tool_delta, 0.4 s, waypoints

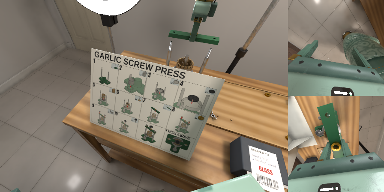R 196 248 507, 0 100 0, 35 0 94, 32. L -376 646 -63, 0 100 0, 97 0 23, 110. Base. Camera 1301, 0 78 63, 100 0 0

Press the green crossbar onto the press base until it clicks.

R499490500500500500468 L500500500 B500500500
